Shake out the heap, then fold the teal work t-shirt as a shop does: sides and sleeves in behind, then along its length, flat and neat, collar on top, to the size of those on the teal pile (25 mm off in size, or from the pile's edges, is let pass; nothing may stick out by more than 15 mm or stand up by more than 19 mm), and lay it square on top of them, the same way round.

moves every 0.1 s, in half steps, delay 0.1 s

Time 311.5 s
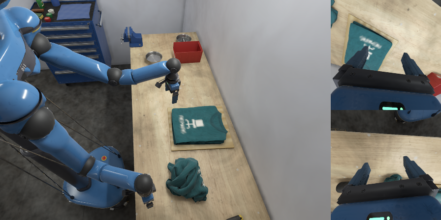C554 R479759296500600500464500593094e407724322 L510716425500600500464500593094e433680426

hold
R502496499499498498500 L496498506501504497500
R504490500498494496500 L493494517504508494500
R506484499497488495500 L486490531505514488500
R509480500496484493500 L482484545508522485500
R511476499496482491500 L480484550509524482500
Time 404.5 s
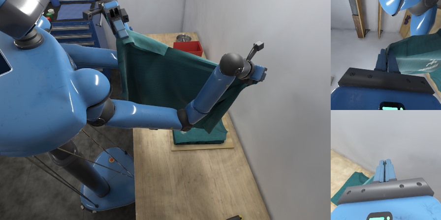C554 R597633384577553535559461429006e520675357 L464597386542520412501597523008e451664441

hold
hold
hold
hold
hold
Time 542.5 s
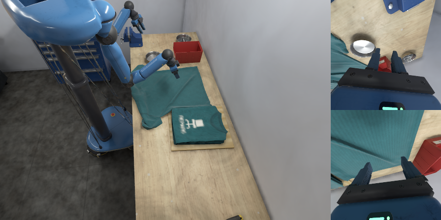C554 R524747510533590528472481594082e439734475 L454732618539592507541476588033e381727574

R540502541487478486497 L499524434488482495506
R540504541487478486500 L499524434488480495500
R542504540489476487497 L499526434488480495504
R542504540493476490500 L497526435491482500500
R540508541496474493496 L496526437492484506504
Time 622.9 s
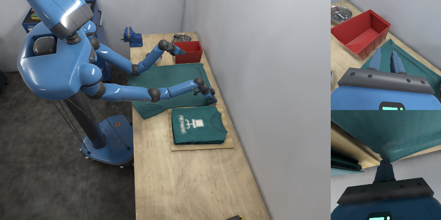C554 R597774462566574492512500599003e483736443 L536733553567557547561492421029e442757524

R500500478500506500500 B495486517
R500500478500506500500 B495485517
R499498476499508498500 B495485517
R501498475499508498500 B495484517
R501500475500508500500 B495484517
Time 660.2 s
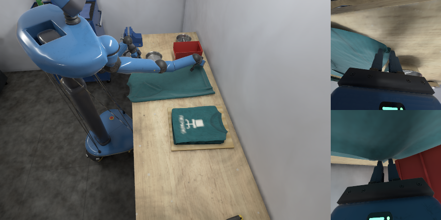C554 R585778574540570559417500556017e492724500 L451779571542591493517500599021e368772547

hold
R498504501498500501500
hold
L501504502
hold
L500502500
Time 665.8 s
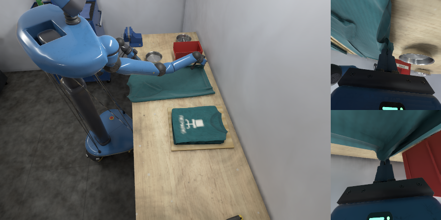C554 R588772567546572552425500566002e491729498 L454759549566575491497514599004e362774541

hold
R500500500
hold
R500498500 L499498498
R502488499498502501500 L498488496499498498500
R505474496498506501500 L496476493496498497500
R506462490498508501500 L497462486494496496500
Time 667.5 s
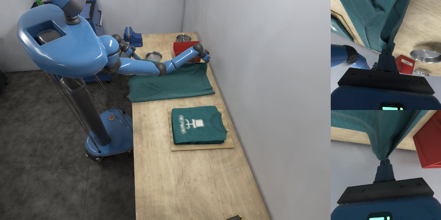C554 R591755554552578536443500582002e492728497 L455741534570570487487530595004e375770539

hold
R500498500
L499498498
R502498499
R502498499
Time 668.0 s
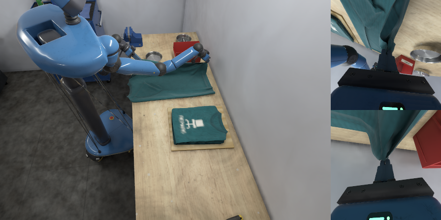C554 R591755554552578536443500582002e492728497 L455741534570570487488530595004e375770539

hold
hold
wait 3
R499502489500502500500 L501502488496500500500
R502504477499506503500 L504506476492498502500
R503508465499510503500 L506510462490498503500
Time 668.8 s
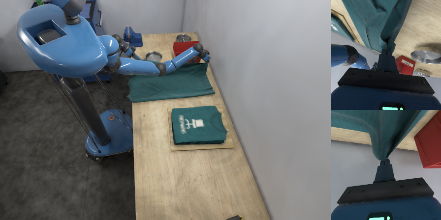C554 R591755553552578535444500583002e492729497 L455742532570570485487532594004e375770539

R505512460499512503500 L506514453488498503500
R503518461497512504500 L507518450487498504500
R505518464497512504500 L506522453485500505500
R504522467499512503500 L505528455485500505500
R501524470499512503500 L506530457487500504500
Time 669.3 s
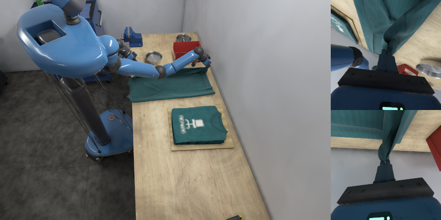C554 R593759542553580528454500589002e491732493 L457747519567571478484543589004e373771536

R503524474499514503500 L506532457487500506500
R504524476497514504500 L505536460486500507500
R502526477497510504500 L506536462486502507500
R501526479499510503500 L504536462486502507500
R500526482499510503500 L504536462486500509500
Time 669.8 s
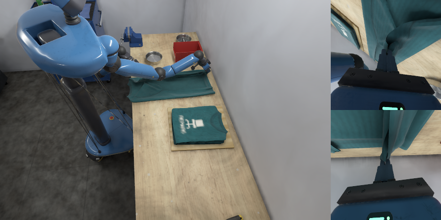C554 R593767535553582521464500593002e491734491 L459757508563571469482553583004e368772535

R501526484499508503500 L504538462486500509500
R500524487499506503500 L505540464486502509500
R499520489499506503500 L504540467485502510500
R500516491498506501500 L503540470485502510500
R499514494500506500500 L501540470486502507500
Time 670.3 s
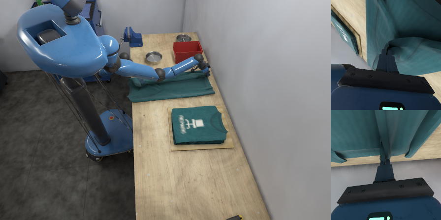C554 R593773532552584516470500596002e490735490 L460768498556572459477561575004e365773535

R498512496500504500500 L502534477489502505500
R498506496500502500500 L501524484491502504500
R499502498500502500500 L500512491
hold
hold
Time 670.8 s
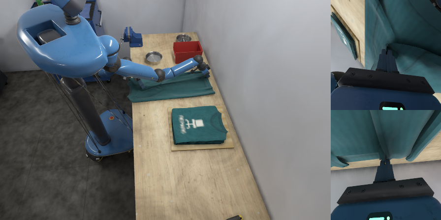C554 R593776531553584515473500596002e490736490 L461775494552571452475566571004e362774535

hold
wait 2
R500496500 L498490510504498498500
R501492502500498500500 L496478520507498496500
R502488504500496500500 L493466532511498495500
R501486506500496500500 L494458543514498493500
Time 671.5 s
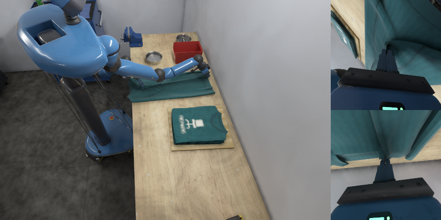C554 R593775531553584515472500596002e490736490 L460771497554571455476564573004e363773535

R500482509500494500500 L494456547518498491500
R497478512500492500500 L493454546517498489500
R497476517501490497500 L494454547517498489500
R498474523502488495500 L492454548518500491500
R498472528502488495500 L492456548518500491500
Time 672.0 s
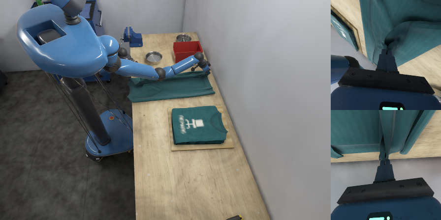C554 R593769535552583520465500594002e491734491 L458759510561572468480554582004e366773536

R497472530503488496500 L493458550520500490500
R496472533503488496500 L492462553520502490500
R495472536503488496500 L493468554518502491500
R494472538502486495500 L492472557519502493500
R494472538500486496500 L491474555518502496500
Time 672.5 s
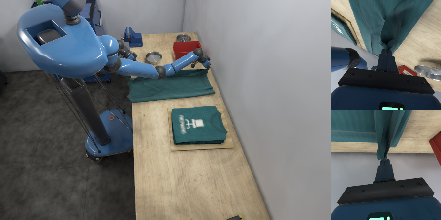C554 R592761544553580528454500589002e491732493 L456749524567571479486540591004e370772537

R495478531501490497500 L491480546516500497500
R496484524502492499500 L494488534512500497500
R497492512 L498494519
hold
R500500500
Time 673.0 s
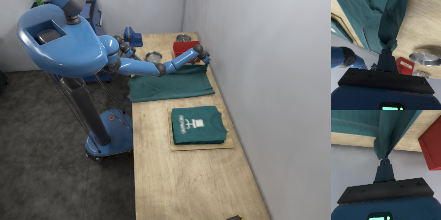C554 R591757550552579532448500585002e492729496 L455745534569571486487531594004e372771540

hold
hold
hold
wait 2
R502502490500502500500 L500504491498500501500
R502508481500504500500 L501512479495500503500
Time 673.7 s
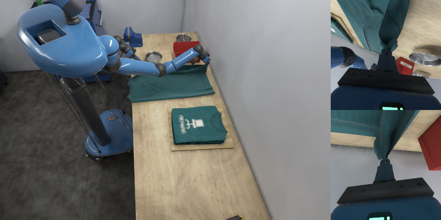C554 R591757550552579532448500585002e492729496 L455745534569571486487531594004e372771539

R504514471499506503500 L502520468488498503500
R505518464497510504500 L503524461485498505500
R505520464497510504500 L503528461486498507500
R504522467499510503500 L501530462486498507500
R503524470499510503500 L502534463486498509500
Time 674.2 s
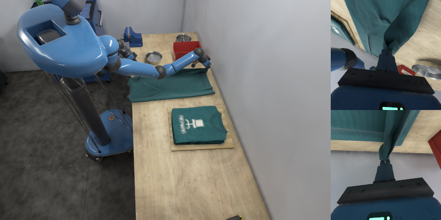C554 R593762542552581527455500589002e491732493 L456752524566572479484541590004e369772538

R503524470499510503500 L503534465486500509500
R504524471499512503500 L503534465488500508500
R503524474499512503500 L503536465488500508500
R503524479497510504500 L501536466486500509500
R502522481499510503500 L501534466486500509500
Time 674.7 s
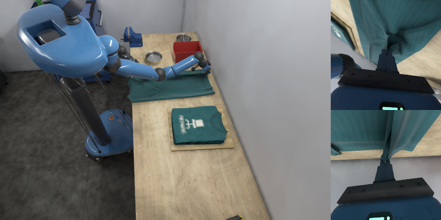C554 R594769534553582521464500593002e491735490 L457762514560575471479550584004e365773537

R501520484499510503500 L503534465489500510500
R499520485498508501500 L504534467489498510500
R500516487500508500500 L502534468488498508500
R499514489500506500500 L502534468488500508500
R499508494500504500500 L502528472490500507500
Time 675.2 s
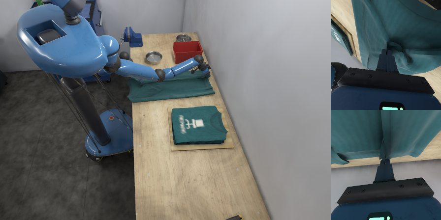C554 R594774530553583516472500596002e490736489 L458771505554576463474557578004e362774536

R499506498 L500520482491498504500
L500510491
L499502498498500501500
L500498500
hold
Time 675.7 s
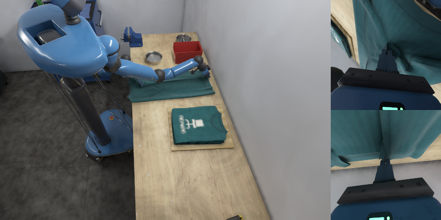C554 R594776529553583515473500596002e490736489 L458775502551576459471560575004e361774536

hold
R498496501 L501486506504500498500
R497490504 L500472513508500494500
R498484510499498503500 L500458522513500489500
R500478513499496503500 L499448530514500487500
R499476516500494500500 L497442535515500486500
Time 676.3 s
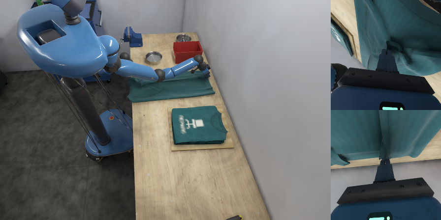C554 R594774530552584515472500596002e490736490 L458770505555575464474557578004e363773536

R498476519501492497500 L499444538516500488500
R497474521501490497500 L498446541516500488500
R498472523500488496500 L494448543516500488500
R498472528502486495500 L493450546516500488500
R497472530503486496500 L493454550517502489500
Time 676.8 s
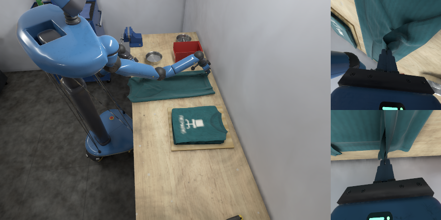C554 R593767536552583520464500593002e491734492 L457754516564572474481547586004e368772536

R495470536503488496500 L493462554518502491500
R495470540502488495500 L492470557519504493500
R493470546502486495500 L492476562522506494500
R494472547503486496500 L491482564522506496500
R494484543503488496500 L490496563521508498500
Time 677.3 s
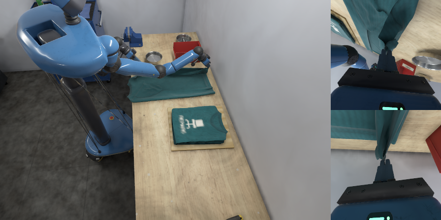C554 R592758548553580529451500587002e492729496 L455744533570570486488531594004e373771540

R493496537503488496500 L491512560519510502500
R494504529501490497500 L492528557518510505500
R496506524502492499500 L492540553519510506500
R497506521502492499500 L492546548515510508500
R496506520501494497500 L492548544513510509500
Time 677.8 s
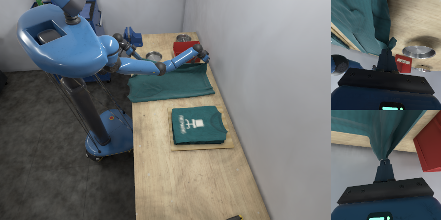C554 R591758556551578535444500583002e491728498 L453749547567574491496515599004e370772543

R495508518501494497500 L495552540512510512500
R496510515 L495552536512510512500
R498508510502496499500 L496544529509508509500
R498506505 L496532520505504506500
L497516508504502503500
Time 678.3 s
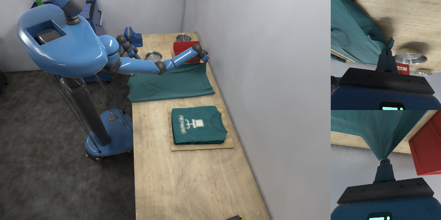C554 R590761561551577538440500580002e491728499 L452764558558581494505504600004e364773544

R498500501 L498504501
hold
hold
L500500500
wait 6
R499502503502498499500 L501504506502500504500
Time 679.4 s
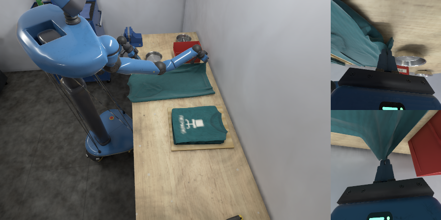C554 R590761561551577539440500580002e491728499 L452765559557582494506503600004e364773544

R498506505501494497500 L501510515503502505500
R498510510501490497500 L502518526504504505500
R498510514503488496500 L502522532505506506500
R496510515503488496500 L503524534504506509500
R496512515503490496500 L502524532505506511500
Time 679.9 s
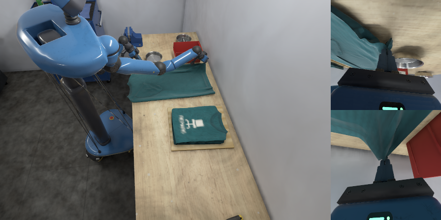C554 R589763563550576543435500576002e491728499 L452769564554584495509500600004e365773545

R497510512502492499500 L502520526504506509500
R499506507502494499500 L500514518503504505500
R500500504 L498506510
L499500503503500501500
hold
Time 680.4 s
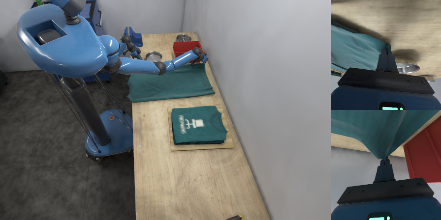C554 R589765566548574547430500571002e491728499 L452774571548588495513498599004e368772547

hold
L500500500
hold
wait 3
R499498498498502501500 L501494488498498496500
R501498497 L501488475495496494500
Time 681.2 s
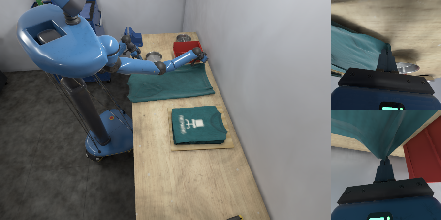C554 R589765566548574547430500571002e491728499 L452774570548588496513498599004e368772547

R501494497498502501500 L502482463494494492500
R502494495498504501500 L503474456492492488500
R502492495498506501500 L504470454491490486500
R501492493499506503500 L503466456489490487500
R503492492499506503500 L502462459490490489500
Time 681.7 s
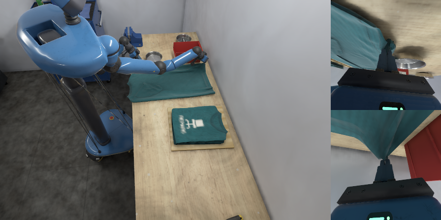C554 R589764565549575544432501574002e491727500 L453768561556583494506503600004e365773544

R504492489498506501500 L503460461490490489500
R503490488498506501500 L504458462488490490500
R503488483498508501500 L504458462488492490500
R503484479499510503500 L502458463489492492500
R503482474499510503500 L502458463489492492500
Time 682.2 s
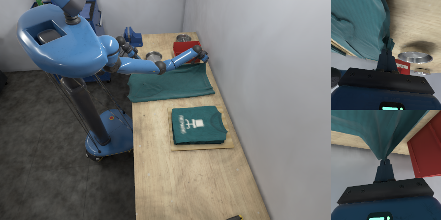C554 R590761562550577540437500578002e491727499 L454757550564576492497513599004e366773542

R504482471497510504500 L505456460487492495500
R506484471497510504500 L506458457485492496500
R507488468498510501500 L506468457483492497500
R505496464498510501500 L505480455482492500500
R505508455497512504500 L505496451483492502500
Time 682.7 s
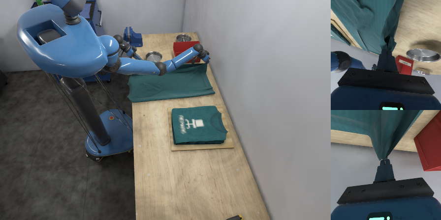C554 R591757554552579534445500584002e492728497 L456746539569572488490526596004e372771541

R506518448496514506500 L506512448482494504500
R505524451498514505500 L507522450481496507500
R506526457497512504500 L506524453481498507500
R506528462497512504500 L504530454484498508500
R504528467499512503500 L504534458484498508500
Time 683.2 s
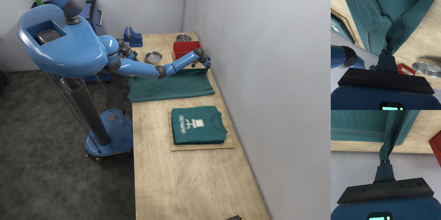C554 R593762541552581526455500589002e491732493 L457750525566572479483541590004e371772538

R503528470499512503500 L504538458485500510500
R503526474499512503500 L504538458485500510500
R502524477499512503500 L505538460485500510500
R501522479498510501500 L504540462486500509500
R501520484498510501500 L504540462488500508500
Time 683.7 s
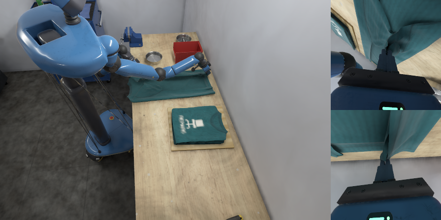C554 R594770533552583519466500594002e491734490 L459760513560574470478552583004e367773536

R500518487499508503500 L504540462488500508500
R499514489499506503500 L502540463487500511500
R498512492500504500500 L504540467489500510500
R499510494500504500500 L503532474492500506500
L500524482494500505500
